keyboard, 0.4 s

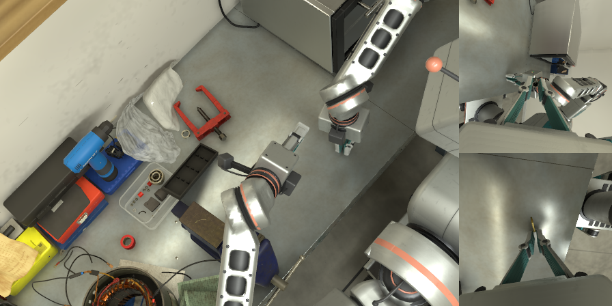R 39 1362 601, -1 100 1, 91 1 -42, 7. L -56 1128 531, 33 56 76, 47 -80 38, 15. Camera 1387, -16 90 40, 99 17 0

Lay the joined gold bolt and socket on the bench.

R> d4 r47 w9 k3 q26 j6 x7 L> x15
